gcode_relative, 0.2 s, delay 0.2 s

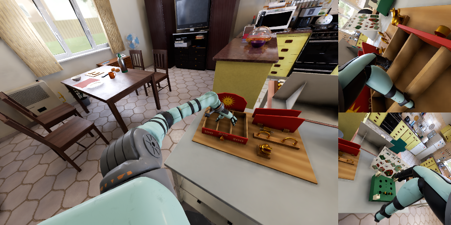R 445 -121 534, 0 0 -100, 100 0 0, 81, tips 13 -10 103, 18 89 104, 3 90 105. L 578 400 46, 20 11 -97, -60 80 -3, 81, tips 13 11 103, 18 -88 105, 3 -81 105. Base. Head 64 36. Camera 100 79 575, 27 73 -63, 89 -44 -12

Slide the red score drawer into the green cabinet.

T2 G91 G1 X0.0 Y0.0 Z0.0 A0.0 B0.0 C0.0 S58.6
T2 M100 (thumb) -0.1 -2.6 -1.5
T2 M100 (index) 0.6 4.1 -2.1
T2 M100 (middle) 0.0 7.0 -1.9
